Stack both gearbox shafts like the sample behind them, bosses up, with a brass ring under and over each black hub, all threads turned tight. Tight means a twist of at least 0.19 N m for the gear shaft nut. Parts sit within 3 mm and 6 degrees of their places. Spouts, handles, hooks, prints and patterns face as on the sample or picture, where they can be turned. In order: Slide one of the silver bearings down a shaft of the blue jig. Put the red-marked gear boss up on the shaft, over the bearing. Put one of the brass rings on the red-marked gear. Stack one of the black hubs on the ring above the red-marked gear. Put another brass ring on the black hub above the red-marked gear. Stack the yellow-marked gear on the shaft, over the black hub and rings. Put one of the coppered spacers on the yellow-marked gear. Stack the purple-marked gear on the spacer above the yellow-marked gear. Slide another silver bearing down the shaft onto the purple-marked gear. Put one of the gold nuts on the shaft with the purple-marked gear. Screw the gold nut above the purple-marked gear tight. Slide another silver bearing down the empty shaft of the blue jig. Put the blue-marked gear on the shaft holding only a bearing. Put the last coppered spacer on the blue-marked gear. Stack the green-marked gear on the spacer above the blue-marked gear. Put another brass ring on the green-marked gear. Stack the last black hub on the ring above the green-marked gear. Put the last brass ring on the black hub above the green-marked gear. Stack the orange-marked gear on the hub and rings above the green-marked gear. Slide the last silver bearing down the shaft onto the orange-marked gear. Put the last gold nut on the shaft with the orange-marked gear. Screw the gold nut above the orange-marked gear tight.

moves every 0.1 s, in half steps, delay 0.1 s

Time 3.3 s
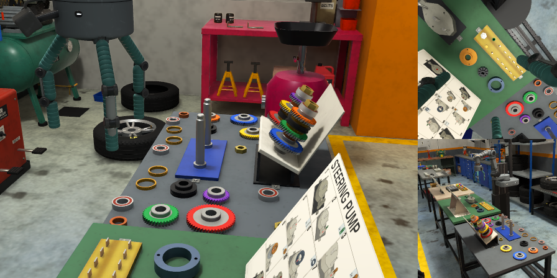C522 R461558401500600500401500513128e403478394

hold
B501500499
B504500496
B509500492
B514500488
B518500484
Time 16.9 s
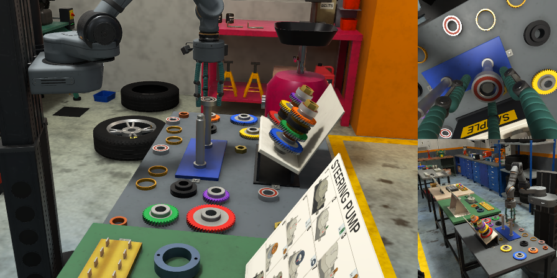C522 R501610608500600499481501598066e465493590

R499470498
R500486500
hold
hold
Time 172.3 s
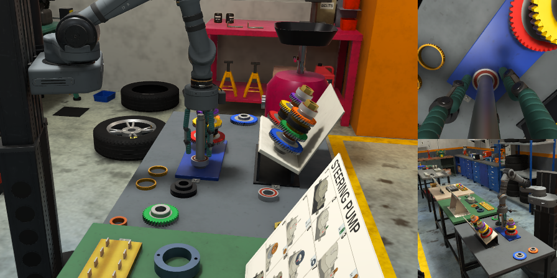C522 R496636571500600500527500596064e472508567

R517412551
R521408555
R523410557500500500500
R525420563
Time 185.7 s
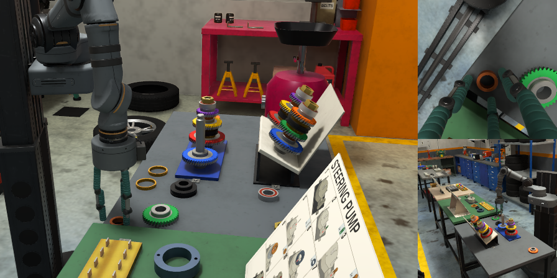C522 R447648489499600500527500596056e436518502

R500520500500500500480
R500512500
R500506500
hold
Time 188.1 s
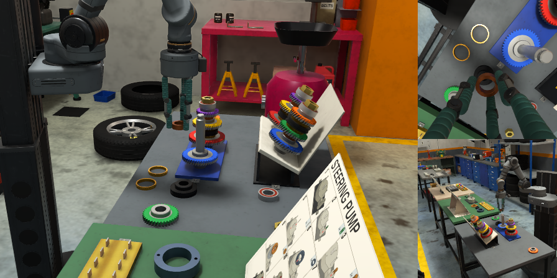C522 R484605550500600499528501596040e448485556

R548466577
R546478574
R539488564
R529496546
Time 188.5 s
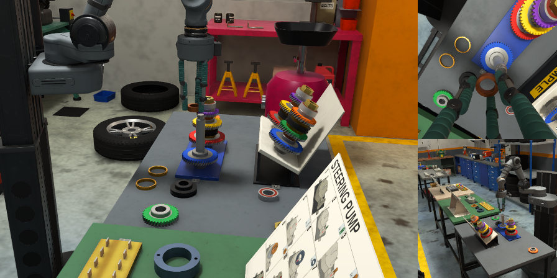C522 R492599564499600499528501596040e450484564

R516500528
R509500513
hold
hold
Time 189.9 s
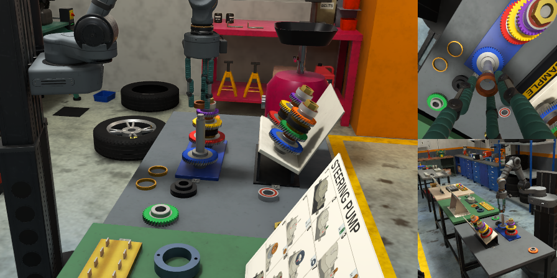C522 R495599569499600500528500596040e453484568

R500530500e518514493
R500540500
R499544498
R500550500
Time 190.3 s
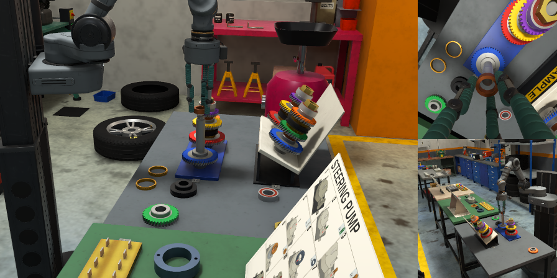C522 R495605569499600499527501596040e457487567

R500558500
R499570498500500500500
R499578498
R499580498
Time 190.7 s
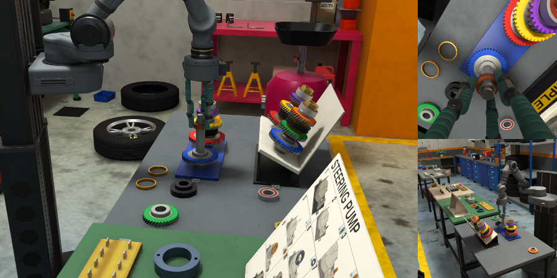C522 R495618569499600500527500596040e466493567

R499576498
R499556498
R497534500500500500513
R498514501
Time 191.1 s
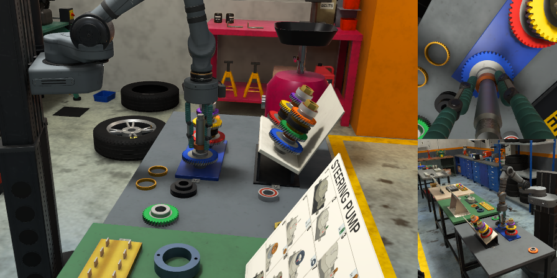C522 R496633569500600500527500596040e476503567

R500506500
hold
hold
hold
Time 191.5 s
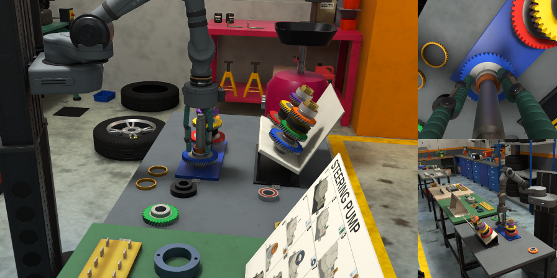C522 R495635569500600500527500596053e478505567

hold
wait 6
R500488500500500500511
R500472500
R499448498
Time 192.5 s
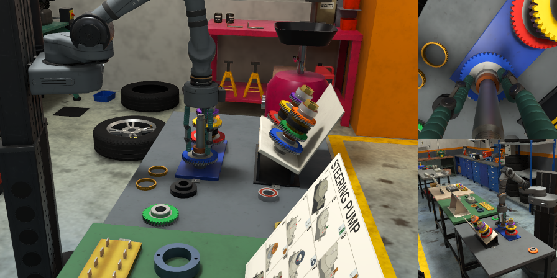C522 R495634569500600500527500596053e477504568

R497428497
R498408491
R495398488
R494396484
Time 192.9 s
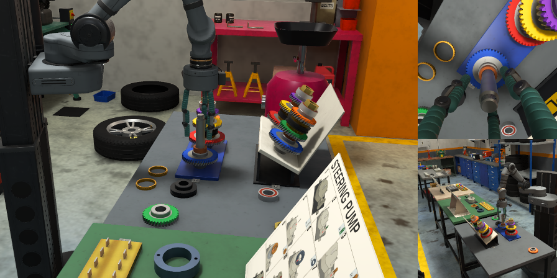C522 R495620568500600500527500596064e467494567

R493402480
R489418462
R483440446
R477474427
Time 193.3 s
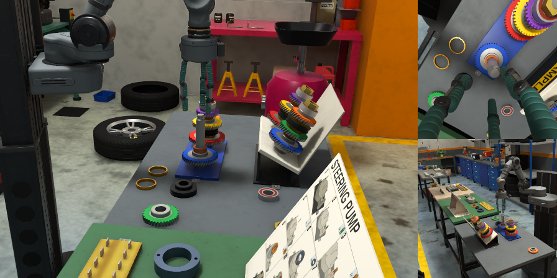C522 R493599563500600500527500596064e451484564

R471506414
R470534410
R471550411
R472560416
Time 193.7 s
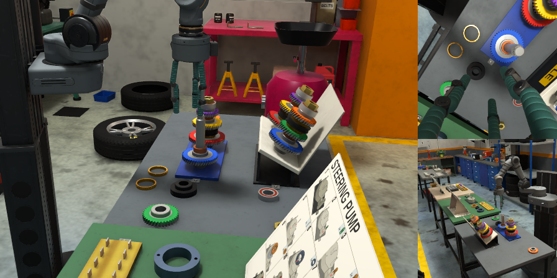C522 R488599546500600500527500596064e446484555

R472564419
R471566417
R472566416
R474566417
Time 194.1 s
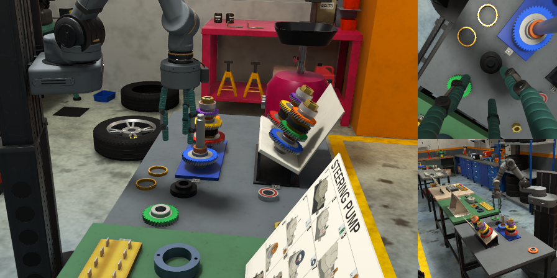C522 R481614526499600501527499596064e451493538

R473566420
R473566420
R475566422
R478564432
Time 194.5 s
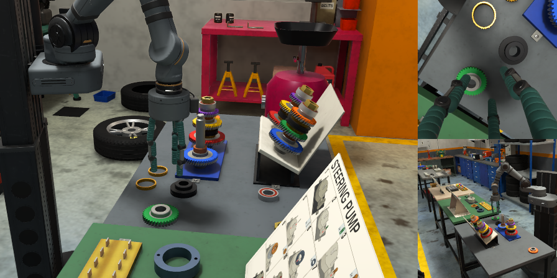C522 R476627511499600501527499596064e453501526

R483556449
R491542468
R496528483e497526484
R498512494
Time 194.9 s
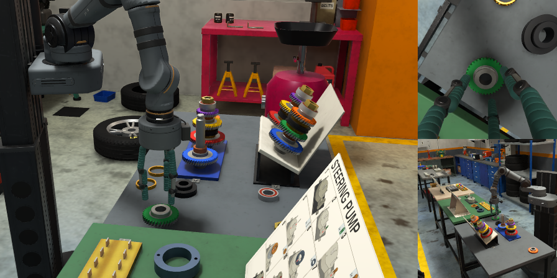C522 R472639499499600501527499596064e453512515

hold
R501500502
hold
hold
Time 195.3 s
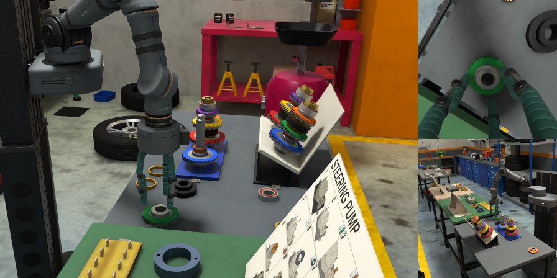C522 R472640499500600500527500596064e453513515

hold
R500516500
R500532500
R500536500
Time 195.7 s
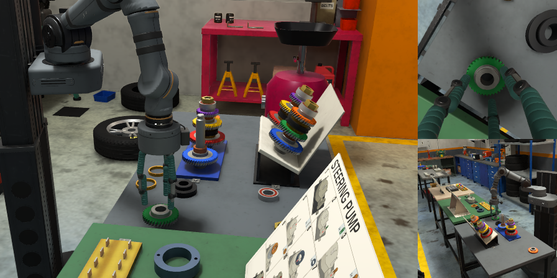C522 R472642499500600500527500596064e453515515

R502528499500500500476
R500516500
hold
hold
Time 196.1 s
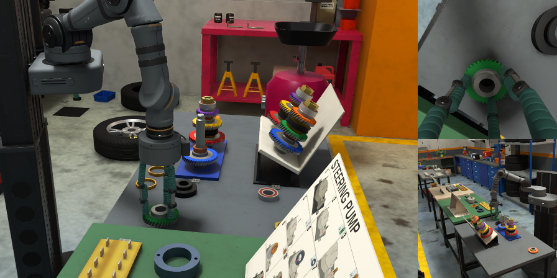C522 R472648499499600501527500596058e455519513

hold
hold
hold
R500490503
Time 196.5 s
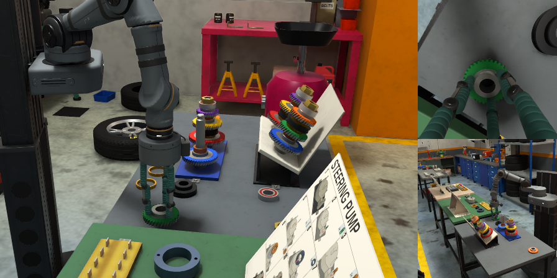C522 R472648499499600500527500596048e455520513

R503478510
R511458525
R515442542
R521426561
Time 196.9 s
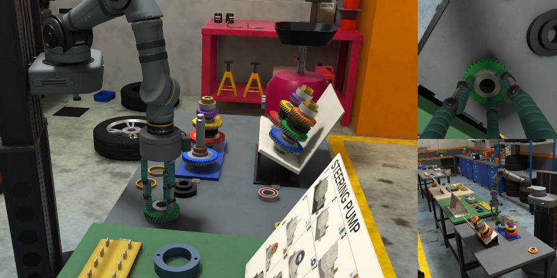C522 R473644501500600501527500596048e455516515

R524422574
R525424581
R525428581
R528426581
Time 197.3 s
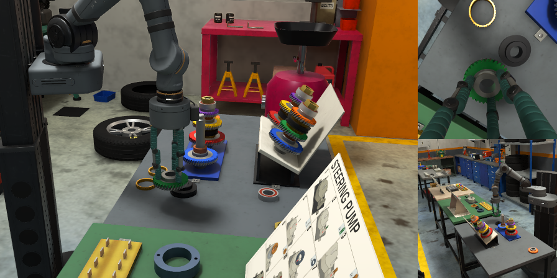C522 R478629516500600500527500596048e455502529

R528426581
R526428583
R526426583
R528428581
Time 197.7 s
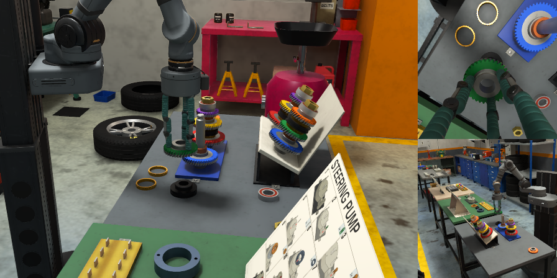C522 R484614533499600500527500596048e453491545

R529430583
R529442586
R530454590
R529472586e504496541
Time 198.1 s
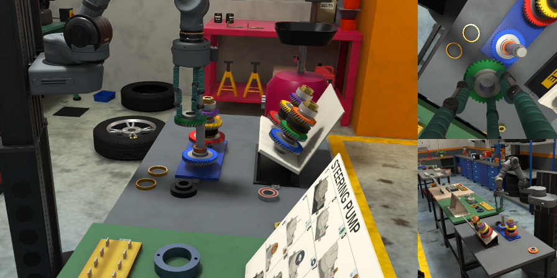C522 R489600551499600500527500596048e448484558

R526484576
R517492554
R512494535
R506496516
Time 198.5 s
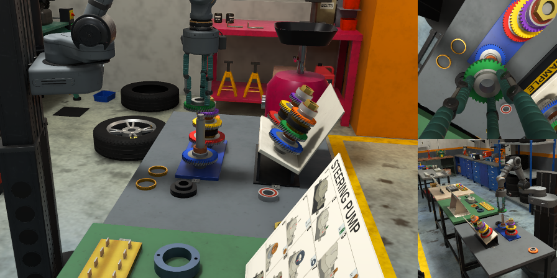C522 R495596567499600500527501596048e450484566

R501496504
hold
hold
hold
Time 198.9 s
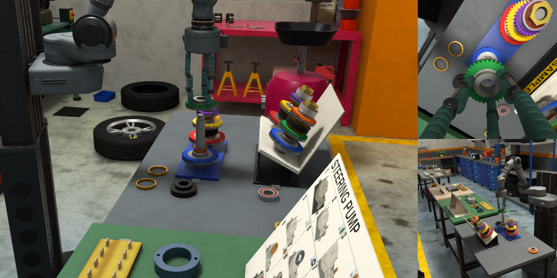C522 R496596569499600500527500596048e451484567

R500514500
R500532500
R499542498
R500546500
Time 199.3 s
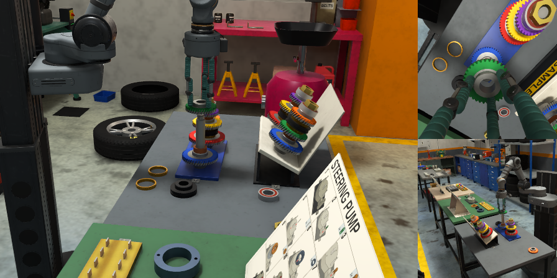C522 R496600569499600500527500596048e454485567

R498558501
R497572500
R500582500
R500580500
